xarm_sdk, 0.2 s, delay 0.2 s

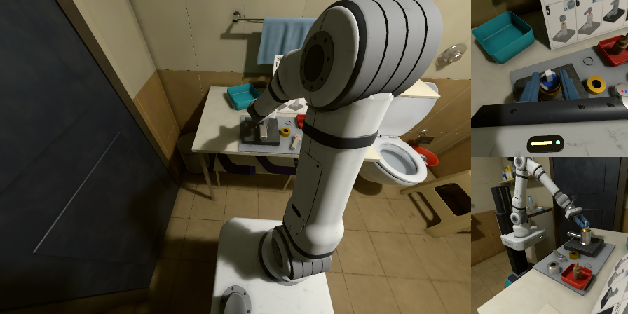R 627 57 154, 79 -20 -58, -25 -97 0, 33. Base. Camera -3 155 622, 59 4 -80, 7 -100 0
arm.set_servo_cartesian([627.5, 57.3, 154.4, -179.6, -54.9, -15.0])
arm.set_gripper_position(258)
base.move(0.0, 0.0, 0.0)

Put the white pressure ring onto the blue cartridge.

arm.set_servo_cartesian([627.5, 57.2, 152.2, -178.7, -54.7, -15.7])
arm.set_gripper_position(374)
